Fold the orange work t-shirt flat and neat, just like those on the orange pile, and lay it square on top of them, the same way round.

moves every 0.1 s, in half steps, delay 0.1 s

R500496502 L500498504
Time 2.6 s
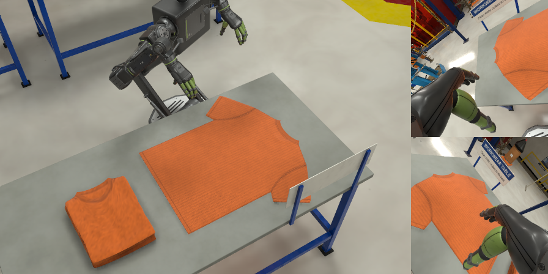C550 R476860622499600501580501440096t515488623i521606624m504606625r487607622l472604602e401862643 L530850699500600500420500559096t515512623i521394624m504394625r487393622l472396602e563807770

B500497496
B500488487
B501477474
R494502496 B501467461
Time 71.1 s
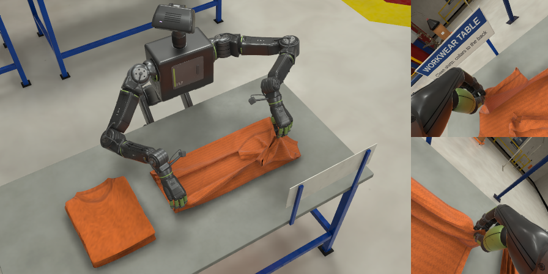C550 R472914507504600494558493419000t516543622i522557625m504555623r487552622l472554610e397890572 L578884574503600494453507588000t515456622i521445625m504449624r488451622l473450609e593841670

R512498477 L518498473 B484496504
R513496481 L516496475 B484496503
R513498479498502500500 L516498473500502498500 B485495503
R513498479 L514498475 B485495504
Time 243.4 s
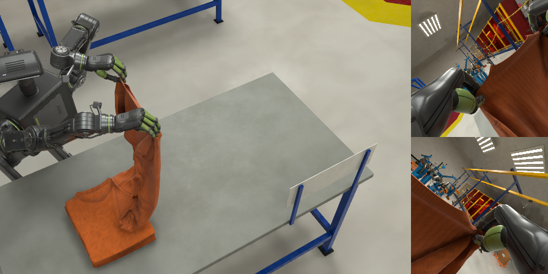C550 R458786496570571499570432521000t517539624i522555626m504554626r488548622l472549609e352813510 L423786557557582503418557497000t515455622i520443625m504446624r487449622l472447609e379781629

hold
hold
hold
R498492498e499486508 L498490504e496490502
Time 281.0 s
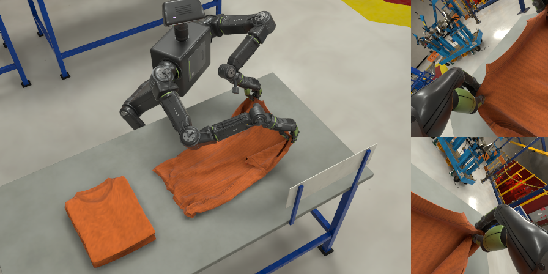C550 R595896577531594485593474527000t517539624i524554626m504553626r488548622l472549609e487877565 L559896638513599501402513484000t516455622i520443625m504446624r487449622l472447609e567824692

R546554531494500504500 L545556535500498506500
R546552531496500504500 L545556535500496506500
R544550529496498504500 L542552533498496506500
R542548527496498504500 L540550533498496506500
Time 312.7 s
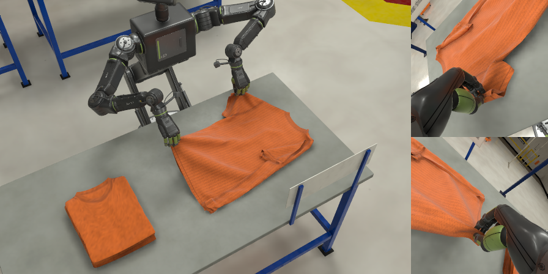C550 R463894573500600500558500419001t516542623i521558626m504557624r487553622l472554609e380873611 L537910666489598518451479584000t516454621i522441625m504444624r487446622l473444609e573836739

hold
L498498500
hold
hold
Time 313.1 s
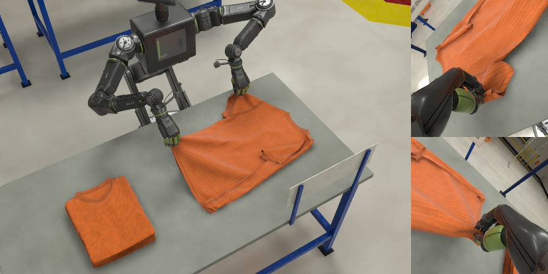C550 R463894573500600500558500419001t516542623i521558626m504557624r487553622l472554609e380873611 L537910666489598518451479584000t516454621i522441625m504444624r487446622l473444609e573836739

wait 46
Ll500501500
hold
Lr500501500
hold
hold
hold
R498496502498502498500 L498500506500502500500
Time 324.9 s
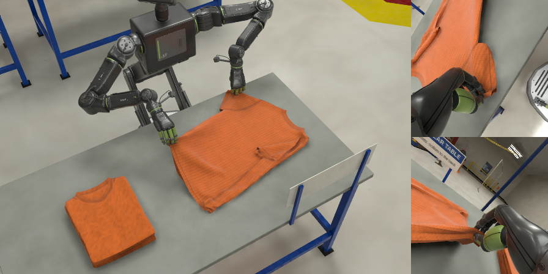C550 R462895573520592467548461421000t516542622i521558626m504557624r487553622l472554609e367879619 L534924684497597526491474596000t515453621i522441625m504443624r487447622l473445609e573849757

R498526498523498516500
R498530498527496518500
R500530496529496518500
R502530494529496518500e533490484
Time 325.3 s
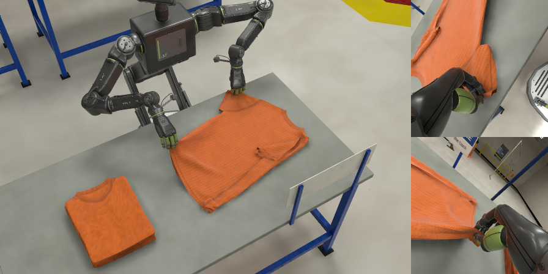C550 R461902573508599485553483417000t516542622i521558626m504557624r487553622l472554609e372878616 L534924684497597526491474596000t515453621i522441625m504443624r487447622l473445609e573849757

R501532492529496518500e537490483
R503530490529496518500
R507530487529498518500
R509532485529498520500
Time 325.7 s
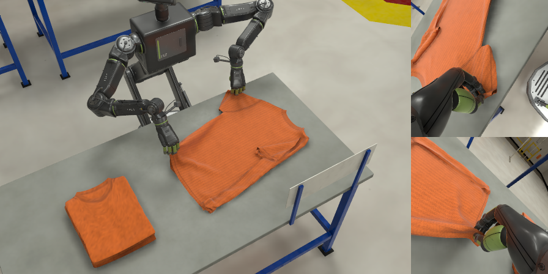C550 R461909572496600506556507417000t516542622i521558626m504557624r487553622l472554609e379877613 L534924684497597526491474596000t515453621i522441625m504443624r487447622l473445609e573849756

R509532483525496518500
R511530479517496511500
R511528479508498505500
R512528477
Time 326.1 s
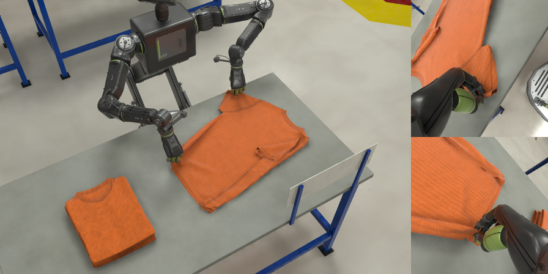C550 R463916569483596524556530422001t516542623i521558625m504557624r487553622l472554609e391877610 L534924684497597526491474596000t515453621i522441625m504443624r487447622l473445609e573849757

R512526475
R512522477
R511518479
R509514481
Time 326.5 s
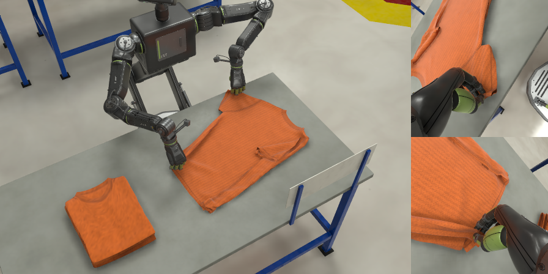C550 R466922563482595526556531423001t516542623i521558625m504557624r487553622l472554609e398878610 L534924684497597526491474596000t515453621i522441625m504443624r487447622l473445609e573849757

R507510485
R505506490
R504502494m500496499
Rt500508496i499492497m500498499r500502500l500503500
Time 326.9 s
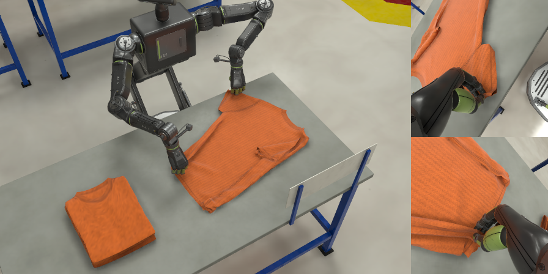C550 R468925560482595525555531423001t516542623i521558625m504557624r487553622l472554609e401878610 L534924684497597526491474596000t515453621i522441625m504443624r487447622l473445609e573849757

R500498498t499497500i500500499m500503500r500508500l500506500
R500496496t499487502i500507500m500509501r501508499l500509500
Rm500507501r500509500l501507500
R500496498t499485502i500511501m500509501r500510500l501509500
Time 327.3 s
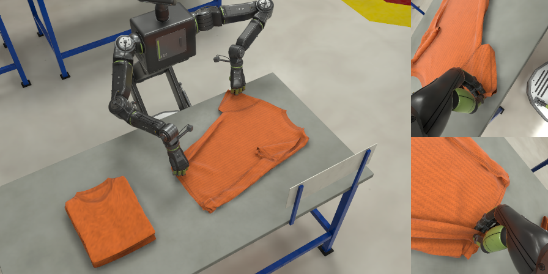C550 R469925559482595525555531423008t516537623i521559625m504561625r488559622l472560609e402878610 L534924684497597526491474596000t515453621i522441625m504443624r487447622l473445609e573849757

R502496498t500494500i500505500m500504500r500507500l500507500
R502494498t500493500i500507500m500507500r500508500l500510500
Rt500497500i500503500m500503500r500505500l500506500
R500496500t500493500i500507500m500506500r500507500l500508500
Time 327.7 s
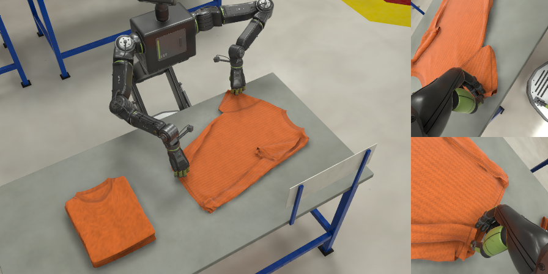C550 R469924558482595525555531423030t515525624i521569625m504569625r488569622l473571610e403877610 L534924684497597526491474596000t515453621i522441625m504443624r487447622l473445609e573849757

R500496498t500495500i500504500l500504500
R500490500498498498500
R498484502496496496500t500499500
R496474504491492493500
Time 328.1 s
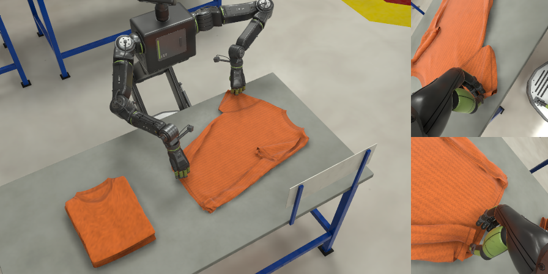C550 R469924558482595525556530423042t515518625i521575625m504575625r488576622l473577610e403877610 L534924684497597526491474596000t515453621i522441625m504443624r487447622l473445609e573849757

R492466507489488491500r500499500
R489460511487486489500t500501500
R485460517487486487500t500502500i500499500l500499500
R480464524487486487500t500501500m500499500
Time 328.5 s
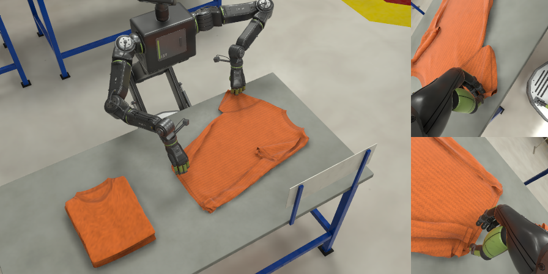C550 R468917559487598516564520426042t515518624i521575625m504575625r488575622l473577610e396877610 L534924684497597526491474596000t515453621i522441625m504443624r487447622l473445609e573849757

R476470526487484487500e437500511
R474474530487484487500e437498513
R474478532489486489500m500499500r500499500
R480484526491490493500
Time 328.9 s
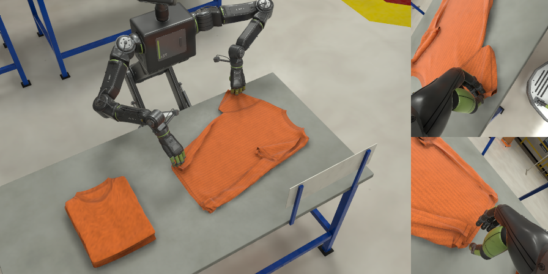C550 R463910565497600503575504434040t515520625i521574625m504574625r488575622l473577610e379877613 L534924684497597526491474596000t515453621i522441625m504443624r487447622l473445609e573849757

R487492517496494496500
R495496508
hold
hold
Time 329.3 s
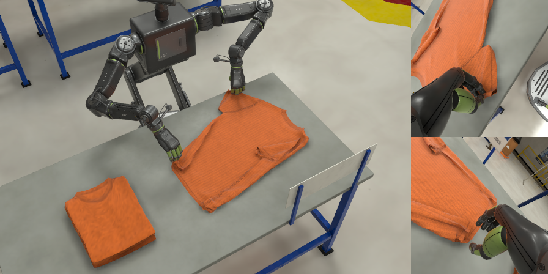C550 R461909568500600500577500437040t515520625i521574625m504574625r488574622l473577610e376877614 L534924684497597526491474596000t515453621i522441625m504443624r487447622l473445609e573849757

hold
R498500504
R499506510500500498500m500501500r500501500
R497514516
R495518520498500498500t500499500i500501500l500501500
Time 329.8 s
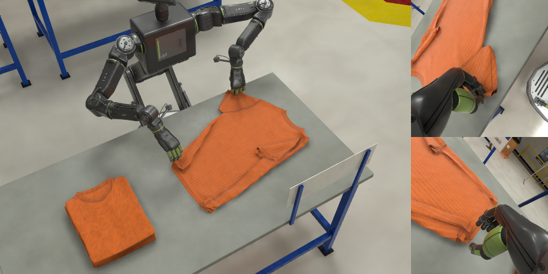C550 R461910569500600500577500436040t515520625i521574625m504574625r488575622l473577610e374878615 L534924684497597526491474596000t515453621i522441625m504443624r487447622l473445609e573849757

R498526524498498498500
R498532524m500501500r500501500
R499534520498498498500
R501532516
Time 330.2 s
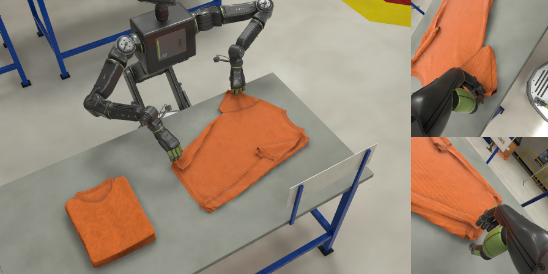C550 R461916573501600499578498437041t515519624i521575625m504575625r488576622l473577610e371881617 L534924684497597526491474596000t515453621i522442625m504443624r487447622l473445609e573849757

R503530510
R504530506498498498500t500499500i500501500l500501500
R504530504
R502528502500498498500t500499500m500501500r500501500
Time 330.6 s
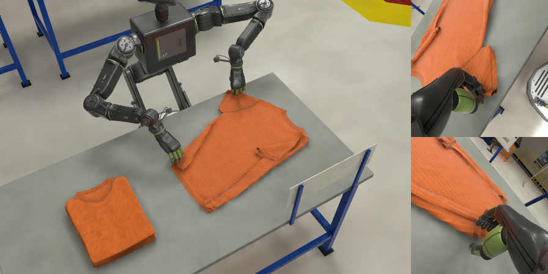C550 R462923575502600498579497438042t515519624i521575625m504575625r488576622l473578610e371883619 L534924684497597526491474596000t515453621i522442625m504443624r487447622l473445609e573849757

R502522500
R502516500498500498500t500499500i500501500r500501500l500501500
R502508500498500498500
R500504500
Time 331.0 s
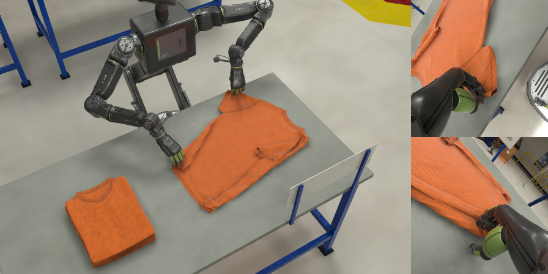C550 R462928575504600497579495439043t515518624i521576625m504576625r488577622l473578610e371886620 L534924684497597526491474596000t515453621i522442625m504443624r487447622l473445609e573849757

hold
Rm501501500
hold
Rm500502500
hold
Ri499501500
R500502502t500502500i499499500m500499501r500498500l500498500
Rt500505499i500497499m500499500r500494500l500494500
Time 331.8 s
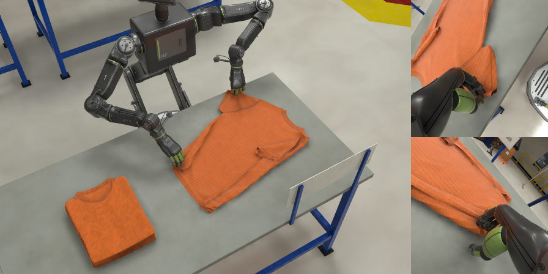C550 R463929575504600497579495439045t515517624i521576625m504577625r488577622l472579610e371886620 L534924684497597526491474596000t515453621i522442625m504443624r487447622l473445609e573849756

R500502500t501511498i500494499m500498499
R502504498t501517497i500492499m500496499r500496500
Rt501514497i500492499r500498500l500498500
R500502500t501511498i500492499m500496500r500497500l500497500
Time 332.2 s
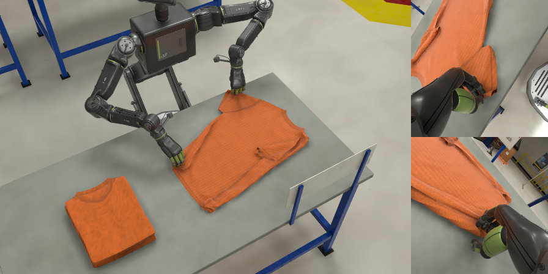C550 R463929574504600497579494439024t516533622i521570624m504572624r488571622l472573610e372886619 L534924684497597526491474596000t515453621i522442625m504443624r487447622l473445609e573849757

R500502500t499492503i500500501m500499501r500499500l500498500
R500502500i500501501m500497501
R500502500t500497501i500500501m500500501r500497500l500497500
R500502500t501511497i500495499m500498500r500496500
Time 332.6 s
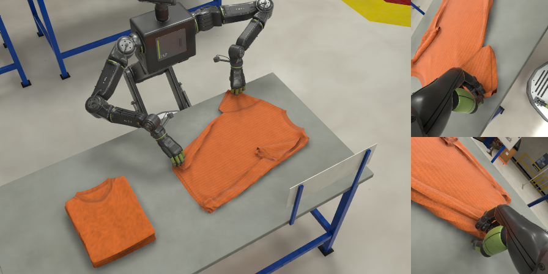C550 R464929574504600496579494439026t515528624i521567625m504570625r488569622l472570610e372886619 L534924684497597526491474596000t515453621i522442625m504443624r487447622l473445609e573849756

R502502500t501515496i500494498m500497499l500497500
Rt501514496i500493498m500497499r500498500l500498500
R500502500t501510497i500493499m500497500r500498500l500498500
R500502500m500497500r500498500l500498499
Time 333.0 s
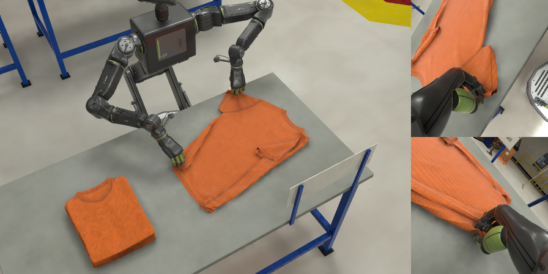C550 R465929573504600496579494439005t517544620i521561624m504566624r488565622l472567610e373887619 L534924684497597526491474596000t515453621i522442625m504443624r487447622l473445609e573849757

R500502500t500504499i500495499m500497500r500498500l500498499
R500502500t500505499i500495499m500497500r500497500l500497500
R500502500i500494499
R500502500t500506498m500497500r500498500l500498500
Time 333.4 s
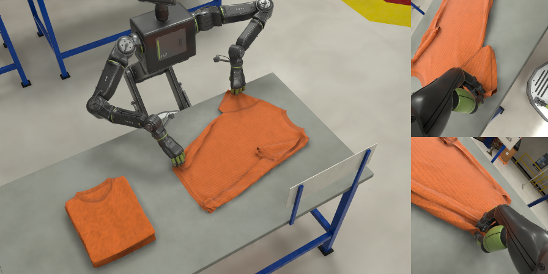C550 R465929573504600496579494439002t517545620i521560624m504564624r488562622l472564609e373887619 L534924684497597526491474596000t515453621i522442625m504443624r487447622l473445609e573849757

R502502498t500507497i500494498r500498500l500498500
Ri500493498m500497499r500498500l500498500
R502502498t500508497r500498500
hold
